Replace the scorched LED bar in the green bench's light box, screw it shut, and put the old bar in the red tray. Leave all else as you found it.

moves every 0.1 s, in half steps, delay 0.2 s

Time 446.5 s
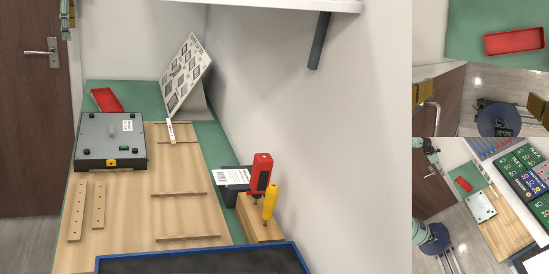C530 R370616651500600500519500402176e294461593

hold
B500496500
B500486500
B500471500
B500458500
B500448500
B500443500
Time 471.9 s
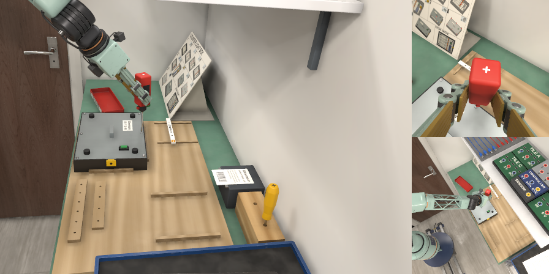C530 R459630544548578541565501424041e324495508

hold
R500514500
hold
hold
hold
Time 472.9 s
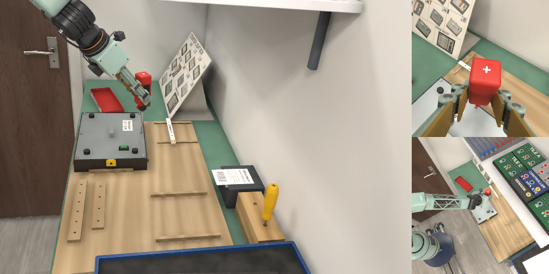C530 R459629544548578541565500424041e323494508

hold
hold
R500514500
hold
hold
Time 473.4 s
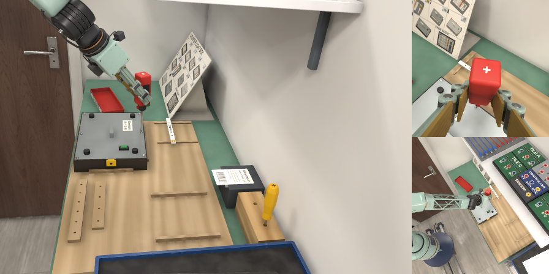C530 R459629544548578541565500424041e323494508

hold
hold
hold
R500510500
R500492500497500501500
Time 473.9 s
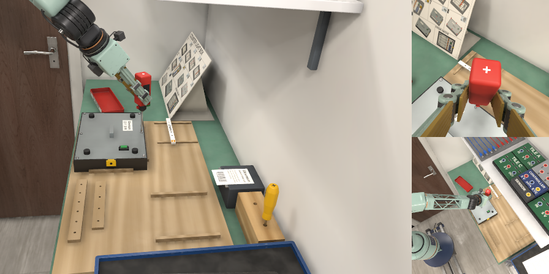C530 R459629544548578541565500424041e323494508

R499476506501500498500
R492474530
R487486559
R484500590498500499500
R478500607
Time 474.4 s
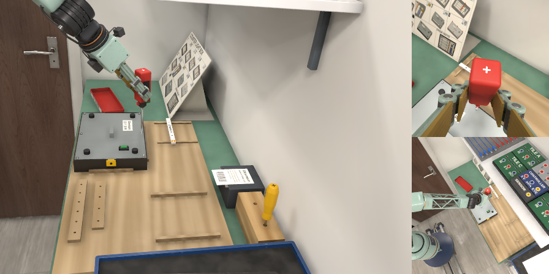C530 R458626548548578541565500424041e321493510

R477498613
R477498609
R481496590
R485496567
R494498535
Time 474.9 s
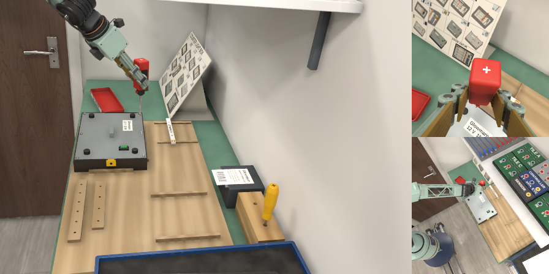C530 R453627575548578539564499423041e318492523

R499498511
hold
hold
R501510498
R502522497
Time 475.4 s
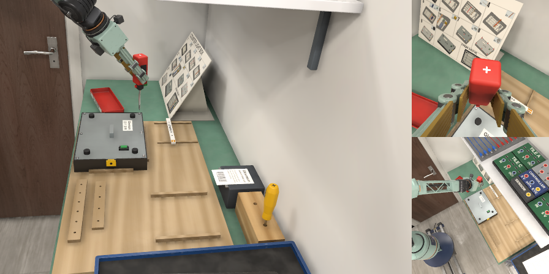C530 R452626582548578541565500424041e318492524

R502524497
R499518497
R498512499499500502500
R500516500496500502500
hold
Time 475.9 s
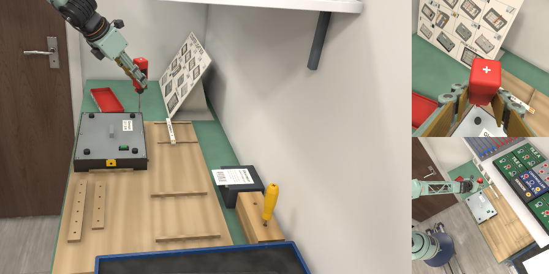C530 R452630581548577541565500424041e320494525

hold
hold
hold
hold
hold
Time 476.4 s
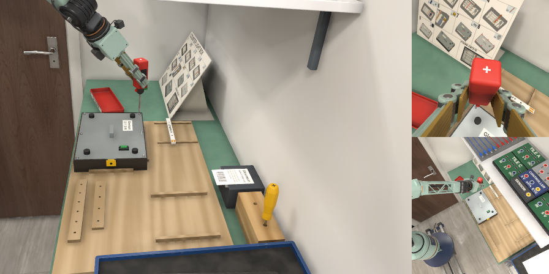C530 R452630581548578540565500424041e320494525

hold
hold
hold
R500514500
hold
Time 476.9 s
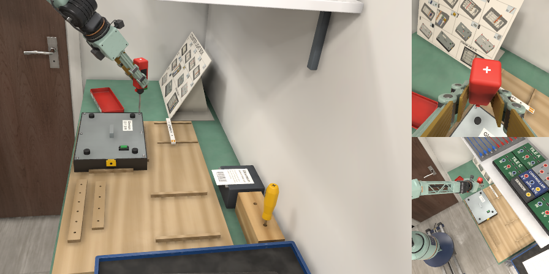C530 R452630581548578540565500424041e320494525

R500514500
hold
R500514500
hold
hold
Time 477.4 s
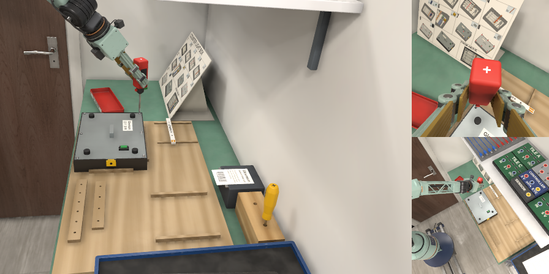C530 R452630581548578540565500424041e320494525

hold
R498514499
hold
hold
R500514500
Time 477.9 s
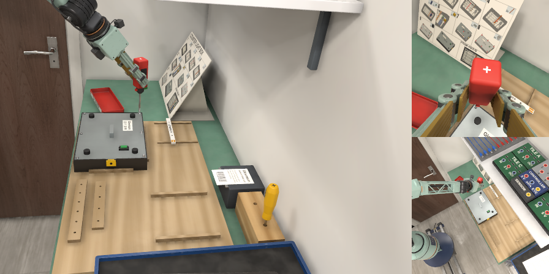C530 R452630581548578541565500424041e320494525

hold
R500514500
hold
hold
hold
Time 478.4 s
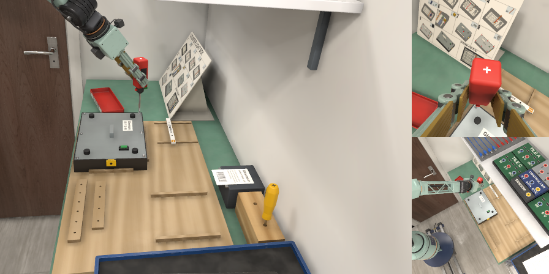C530 R452630581548578540565499424041e320494525

hold
hold
hold
R500510500
R500492500500500500500
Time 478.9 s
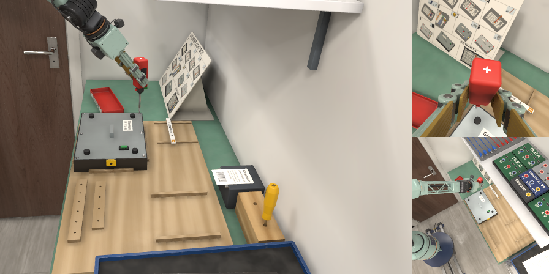C530 R452630581548578540565499424041e320494525

R496476500501500498500
R477472496
R454484492
R429496487
R412500485
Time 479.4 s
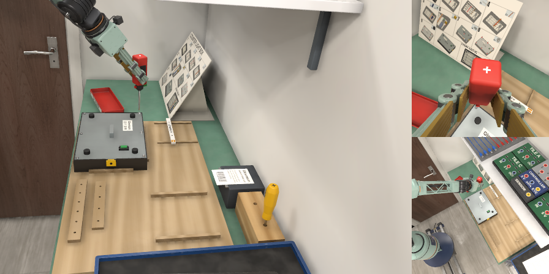C530 R449626581548578541565499424041e314491524

R401500483
R401502483
R401502483
R400502482
R401502483
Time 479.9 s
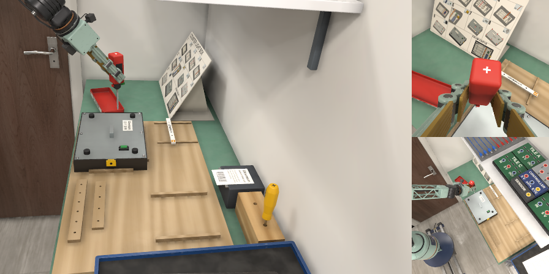C530 R426626577550577540564498423041e295483520

R409502485498498503500
R428502489
R449504492
R474506497
R491502500
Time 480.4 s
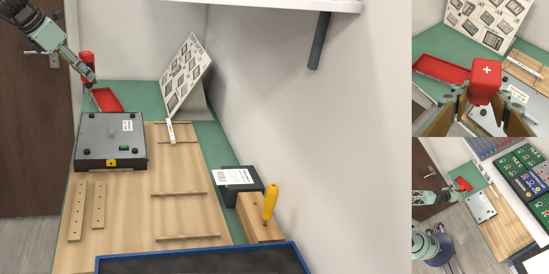C530 R404626573550577540564498423041e279478516

hold
hold
R501510498
R501522498
R501524498
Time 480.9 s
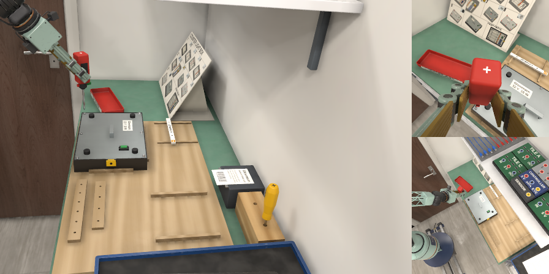C530 R402627572549578540565499424041e280478516

R499516497499500502500
R498512499
R500516500498502503500
R498516499496502502500
hold
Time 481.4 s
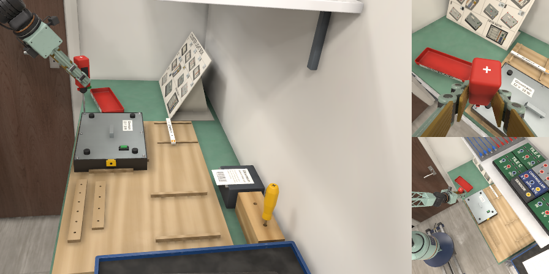C530 R402630572549578540565499424041e282479517

hold
hold
hold
R500518500
hold
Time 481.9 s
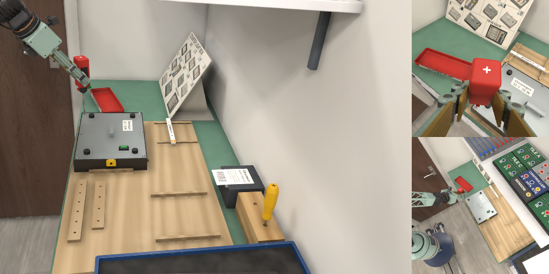C530 R402630572549578540564499423041e282479517

R500516500
R500514500
hold
hold
hold
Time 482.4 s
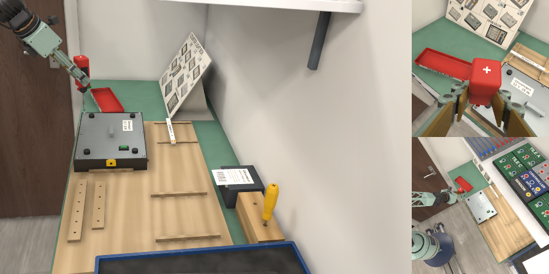C530 R402630572548578540564499423041e282479517

hold
R500514500
hold
hold
hold
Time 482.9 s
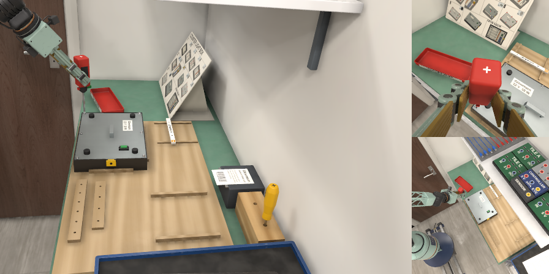C530 R402630572549578540564499423041e282479517

hold
hold
R498514499
R500514500
R500512500
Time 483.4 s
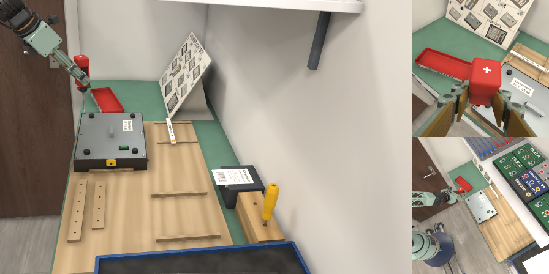C530 R402630572548578539564499423041e282479517

hold
hold
hold
hold
hold
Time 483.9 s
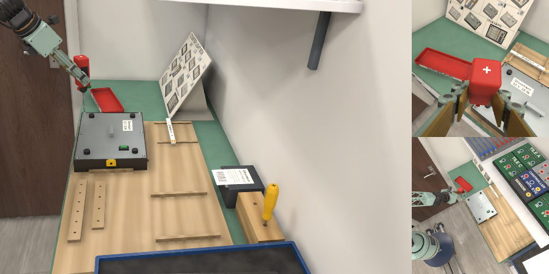C530 R402630572548578539564499423041e282479517

hold
hold
hold
hold
R498492499499498502500
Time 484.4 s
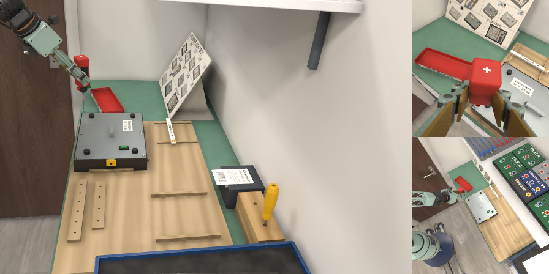C530 R402630572548578539564499423041e282479517

R500474496501498498500
R505472471501500498500
R512486442
R517498413
R521500395
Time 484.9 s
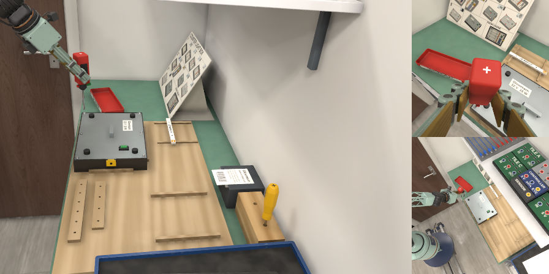C530 R402626568549578540565499424041e279478514

R520500387
R520502392
R518504411
R514502434
R506502465
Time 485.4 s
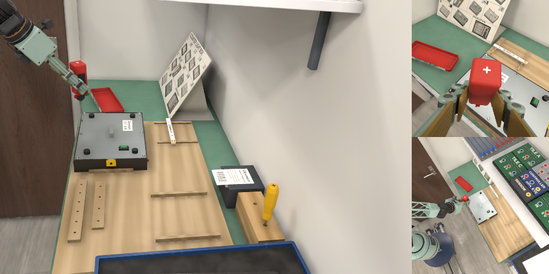C530 R407626541548577542566500424041e283479506

hold
hold
hold
hold
R500498500500500500500
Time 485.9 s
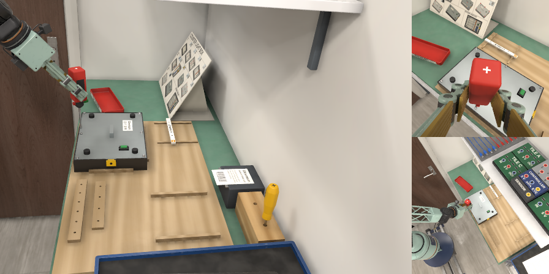C530 R409627535549578540565499424041e283479505

R500504500
R501516498
R501524498
R501522498
R498514499497500501500
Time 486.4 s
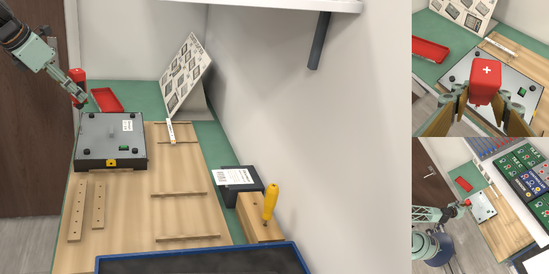C530 R409630535548578540565499424041e285479505

R500514500496500502500
R500516500
hold
hold
hold
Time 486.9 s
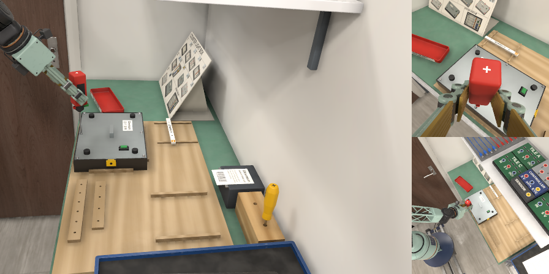C530 R409630535549577540565498424041e286480505

hold
hold
hold
R500516500
R500514500
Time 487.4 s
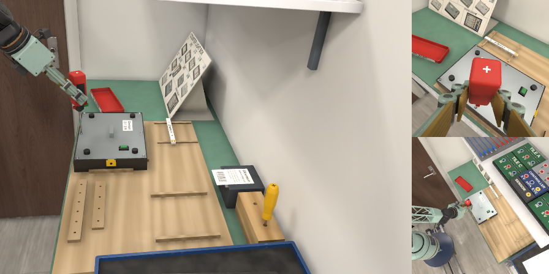C530 R409630535549578540564499424041e286480505

hold
hold
hold
R500514500
hold
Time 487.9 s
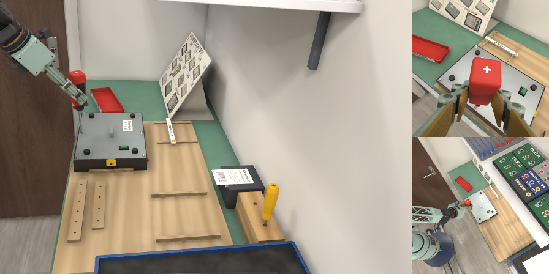C530 R409630535549578540565499424041e286480505

hold
hold
hold
hold
R500514500
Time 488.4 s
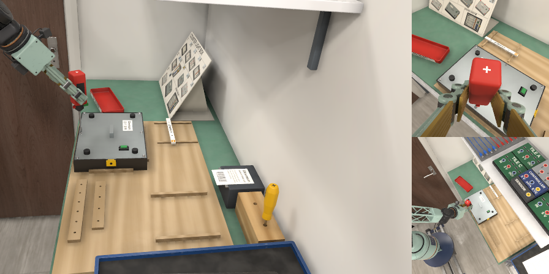C530 R409630535549578540565499424041e285479505

hold
hold
hold
hold
hold
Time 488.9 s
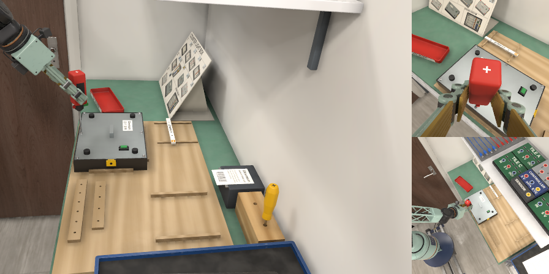C530 R409630535549578540565498424041e285479505

R500512500
hold
hold
hold
hold
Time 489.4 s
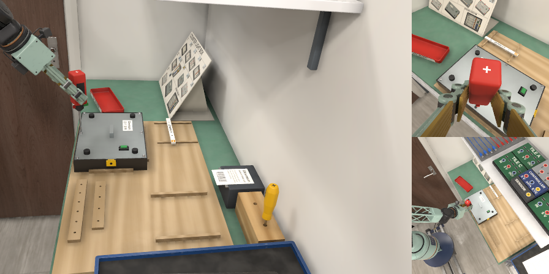C530 R409630535549578540565498424041e285479505

R500510500
R500492500499500502500
R501474494500500500500
R507474472
R512488442
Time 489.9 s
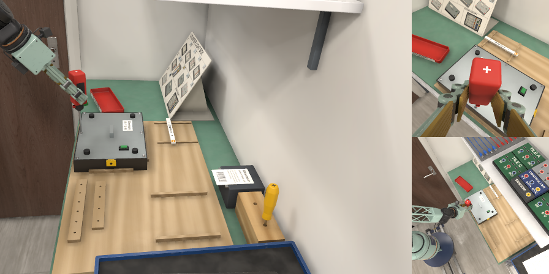C530 R409628534548578539564499424041e283479505

R519500414
R519500394
R521500386
R520502392
R518502411
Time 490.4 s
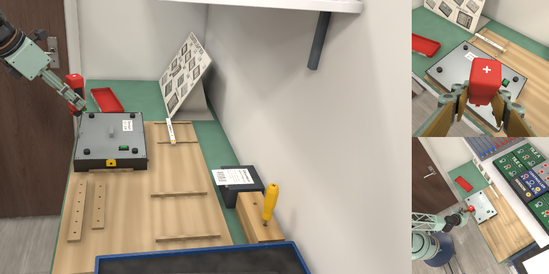C530 R413626512548577541565500424041e288480497

R513500436
R506498465
hold
R501500503497502501500
hold
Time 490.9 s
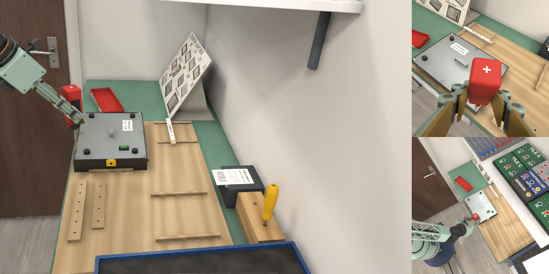C530 R416627497548578540565499424041e292482491

hold
R501510498
R501522498
R501526498
R498518499
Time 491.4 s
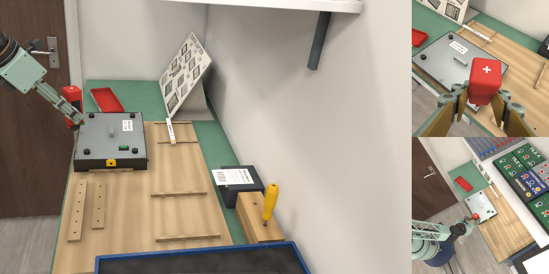C530 R416629498548578539564499424041e293482491

R498512499497500501500
R502514501495500504500
R502516501
hold
hold
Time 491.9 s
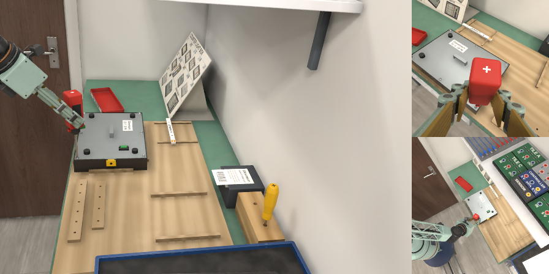C530 R416630498548578540565499424041e295483491

hold
hold
hold
R500516500
hold
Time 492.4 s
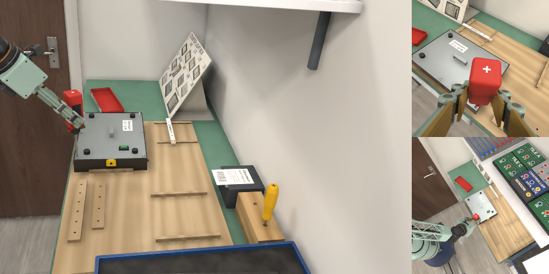C530 R416630498548578540564499424041e294483491

R500516500
hold
R500516500
hold
R500516500
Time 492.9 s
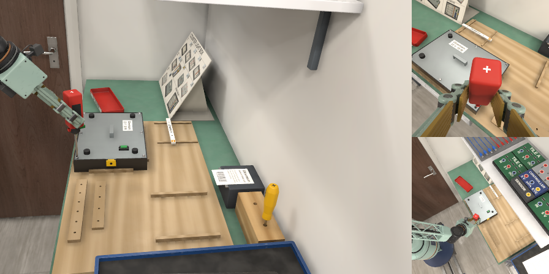C530 R416630497549578540564499423041e294483491

hold
R499516502
hold
hold
hold
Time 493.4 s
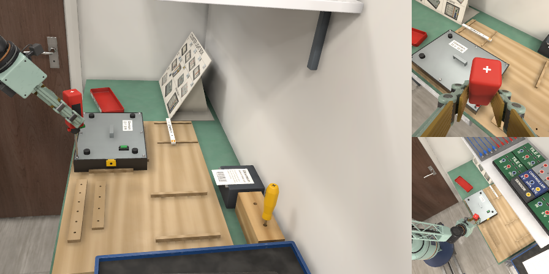C530 R416630498549578540564499423041e294483491

R502516501
hold
hold
R499512502
hold
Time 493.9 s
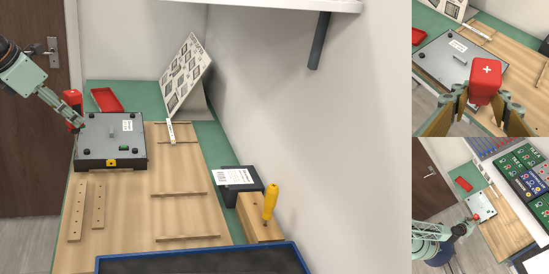C530 R416630498548578539565499424041e294483491

R500512500
hold
hold
hold
hold
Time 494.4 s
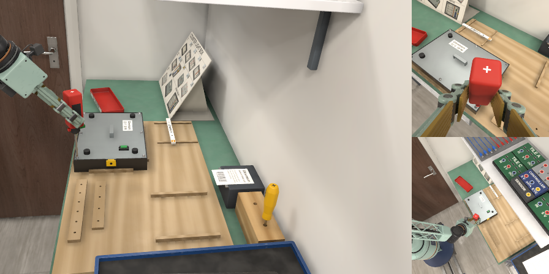C530 R416630497548578540565499424041e294483491

R499514502
hold
hold
hold
hold
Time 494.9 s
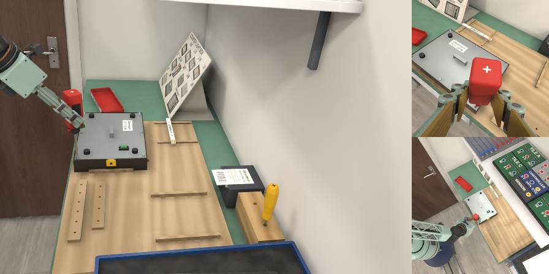C530 R416630497548578539564499423041e294483491

R500492500499500502500
R499474502499502502500
R494474506497510505500
R490490510494520510500
R488502514492526514500
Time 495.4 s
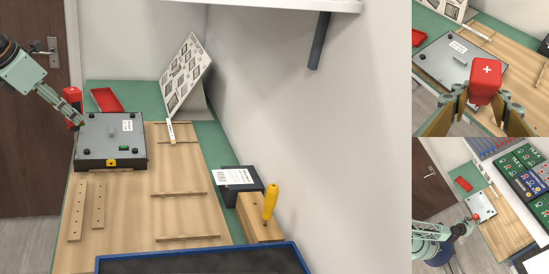C530 R415627498548579537562500422041e291482493

R485500514491526516500
R485500514491526516500
R489504512493526517500
R489504512493524517500
R489506512493524517500
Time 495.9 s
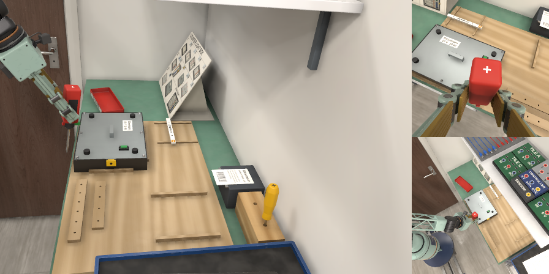C530 R412628501543588521542501409041e285480500

R488510514494524515500
R485526514492524514500
R482546515491524516500
R485572514495516513500
R487590511498508508500
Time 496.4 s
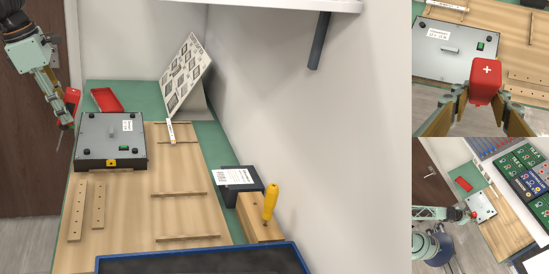C530 R409634505533594506521498402041e288480505

R495588509501500503500
R500570509501500503500
R510544506
R522524506
R519506504
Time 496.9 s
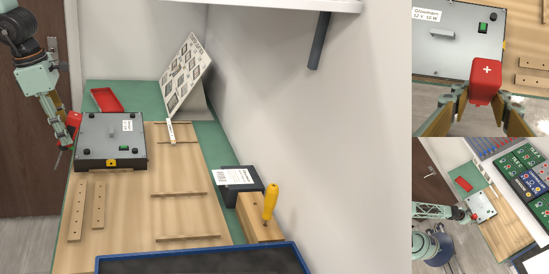C530 R408654508529596504518498402041e304485506

hold
hold
hold
R502470501
R504440500
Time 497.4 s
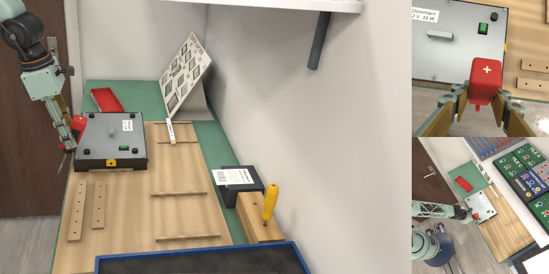C530 R410654508528596503518498402041e306486506

R514410503
R534400505
R546398503
R558406496502498497500
R578436480502498492500
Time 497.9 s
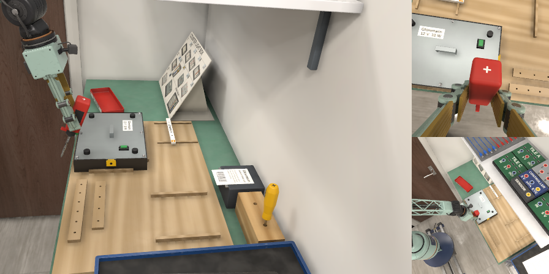C530 R416633509528596503518498402041e297483506

R595466462502496488500
R604492451503496486500
R603496448504496484500
R603496448503498483500
R604498446501498482500
